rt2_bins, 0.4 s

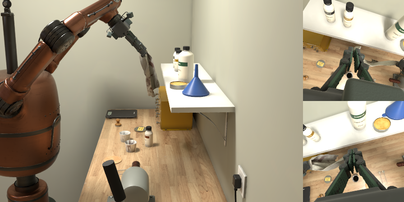R 631 2 559, 67 0 -74, 0 -100 0, 1. L 630 160 559, 67 0 -74, 0 -100 0, 7. Camera 649 -1678 811, 1 96 -28, 100 -2 -1

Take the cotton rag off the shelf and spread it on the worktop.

0 128 128 128 129 129 128 255 128 129 128 128 129 128 243
